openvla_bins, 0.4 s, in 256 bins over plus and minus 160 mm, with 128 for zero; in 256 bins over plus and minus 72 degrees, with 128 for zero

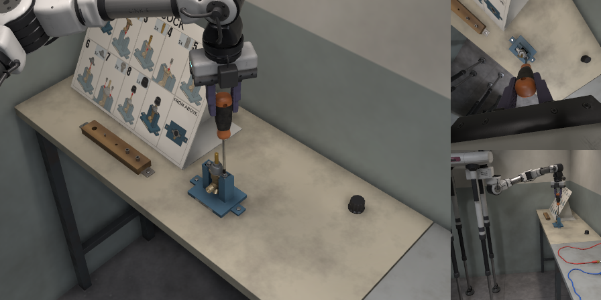R -4 -80 1187, 0 72 70, 97 -17 17, 31. Base. Camera 1025, -1 -72 -69

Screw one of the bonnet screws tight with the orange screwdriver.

128 128 128 130 193 189 0 128 128 128
